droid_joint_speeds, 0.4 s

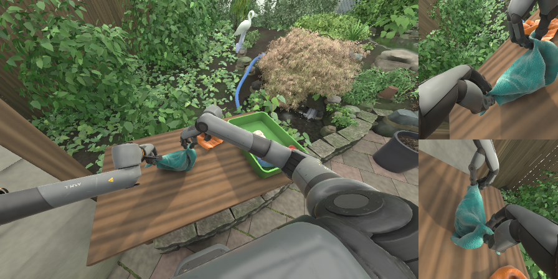R joints 34 40 -38 101 64 -65 -16, 582 -86 139, -1 0 -100, 47 88 0, 1, tips 18 45 120, 25 61 124, 6 63 124, -14 58 121. L joints 65 62 -91 119 29 -56 86, 553 94 140, 0 0 -100, -99 16 0, 3, tips 18 -39 122, 25 -59 124, 6 -59 124, -13 -54 121. Torso joints 706. Base. Camera 125 -26 680, 64 -23 -73, -33 -94 0

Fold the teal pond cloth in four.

[-0.01, 0.07, 0.08, 0.22, -0.09, -0.10, 0.29, 1.00, 0.000, 0.000, 0.000, 0.000, 0.000, 0.000, 0.000, 0.000, 0.000, 0.000, 0.000, 0.000, 0.17, 0.16, 0.01, 0.10, 0.25, 0.18, -0.33, 1.00, 0.000, 0.000, 0.000, 0.000, 0.000, 0.000, 0.000, 0.000, 0.000, 0.000, 0.000, 0.000, 0.006, 0.000, 0.000, 0.000]
